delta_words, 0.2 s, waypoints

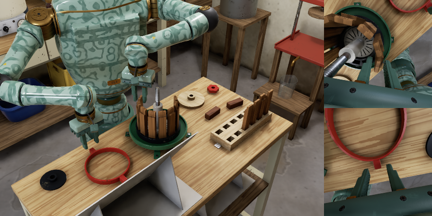R -268 863 903, 0 100 0, -73 0 -68, 38. L -87 751 1023, 1 100 1, -96 0 29, 26. Base. Camera 921, 0 61 79, 100 1 0

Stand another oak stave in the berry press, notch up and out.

R right 0 L up 14 away 1 B500500500
